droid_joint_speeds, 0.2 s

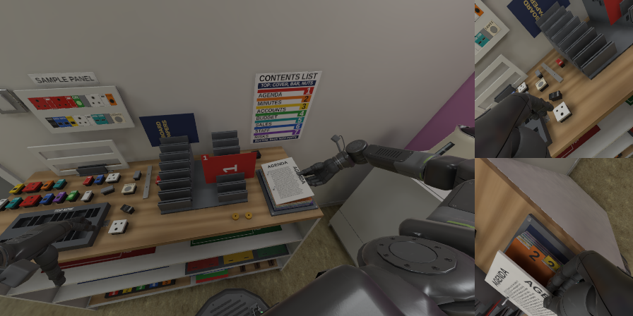R joints 46 88 -74 76 147 -65 63, 373 -469 79, 26 95 -14, 11 -17 -98, 0, tips 15 40 125, 22 54 125, 3 53 125, -13 51 123, -27 50 109. L joints 71 84 -75 137 63 -58 40, 359 267 144, 0 0 -100, -94 34 0, 96, tips 15 12 123, 21 -106 124, 4 -106 125, -13 -107 122, -28 -104 102. Torso joints 332. Base. Camera 75 -36 580, 67 -31 -67, -41 -91 1

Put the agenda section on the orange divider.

[0.06, 0.00, 0.04, 0.04, -0.23, -0.06, 0.24, 1.00, -0.002, -0.045, 0.032, 0.006, 0.032, 0.024, -0.001, 0.014, 0.001, 0.000, 0.008, 0.004, 0.000, 0.000, 0.000, 0.00, 0.00, 0.00, 0.00, 0.00, 0.00, 0.00, 0.00, 0.000, 0.000, 0.000, 0.000, 0.000, 0.000, 0.000, 0.000, 0.000, 0.000, 0.000, 0.000, 0.000, 0.000, 0.000, 0.000, 0.000, 0.000, 0.00]
